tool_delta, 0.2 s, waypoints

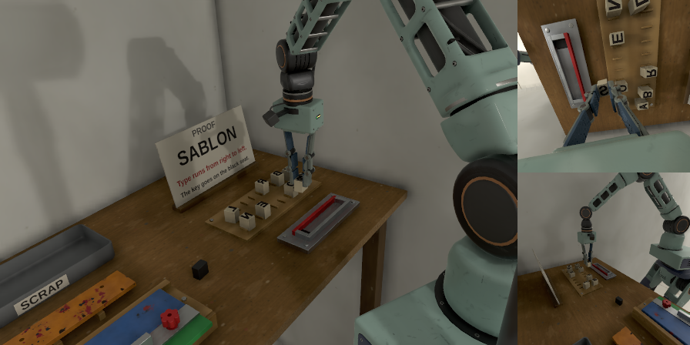R 63 477 892, 0 100 0, -83 0 55, 21. Base. Camera 1400, -3 46 89, 100 7 0

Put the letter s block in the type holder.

R497483500501499545479 B500500500
